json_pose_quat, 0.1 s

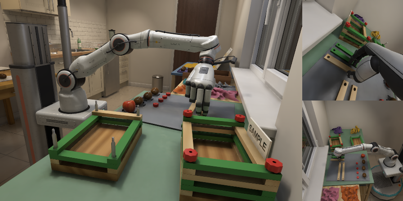R 768 -130 59, 0 0 -100, -20 -98 -1, 29, tips 21 41 176, 34 91 178, 10 92 178, -14 57 94, -30 55 85. Base. Camera 689 -908 347, -18 93 -32, 98 20 4
{"arm": {"position": [0.768, -0.130, 0.059], "rotation": [0.002, -0.995, 0.101, -0.002], "gripper": 0.029, "thumb": [0.021, 0.041, 0.176], "index": [0.034, 0.091, 0.178], "middle": [0.010, 0.092, 0.178], "ring": [-0.014, 0.057, 0.094], "little": [-0.030, 0.055, 0.085]}, "base": [0.000, 0.000, 0.000]}

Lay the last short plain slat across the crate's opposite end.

{"arm": {"position": [0.767, -0.129, 0.054], "thumb": [0.022, 0.041, 0.176], "index": [0.034, 0.092, 0.178]}}
